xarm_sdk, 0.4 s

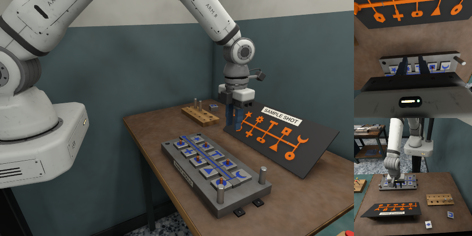R 646 -24 116, 0 0 -100, 24 -97 0, 29. Base. Camera 352 -566 400, 18 90 -40, 98 -22 -4
arm.set_servo_cartesian([645.7, -24.2, 116.2, 179.7, -0.1, 14.1])
arm.set_gripper_position(223)
base.move(0.0, 0.0, 0.0)

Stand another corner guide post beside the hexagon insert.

arm.set_servo_cartesian([649.1, 94.8, 116.2, 180.0, -0.2, 14.1])
base.move(-0.1, 0.0, 0.0)
